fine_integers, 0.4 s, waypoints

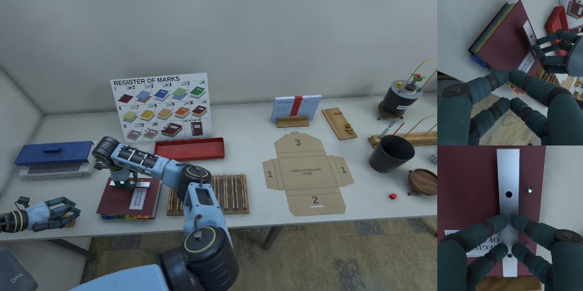R 538 -105 84, 0 1 -100, 84 -54 -1, 3, tips 18 -10 129, 19 9 129, -19 9 129, -19 -10 130. L 478 78 168, 18 -66 -73, 20 -70 69, 0, tips 19 5 130, 19 -8 131, -19 -7 131, -19 7 130. Base. Camera -18 -224 909, 52 -26 -81, -49 -87 -3
53751,-10535,8376,-27548,-14951,-4,328,1849,-1045,12943,1857,903,12902,-1857,905,12946,-1857,-1029,12966,47799,7843,16847,23659,3273,1231,0,1855,518,13046,1857,-800,13052,-1857,-653,13053,-1857,659,13018,0,0,0

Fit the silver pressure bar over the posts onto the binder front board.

55756,-11761,8278,-27588,-15132,24,0,1849,-507,12728,1857,-43,12455,-1857,-140,12489,-1857,111,12485,47798,7842,16855,23660,3271,1232,0,1855,364,12984,1857,-402,12865,-1857,-372,12878,-1857,316,12859,0,1,0
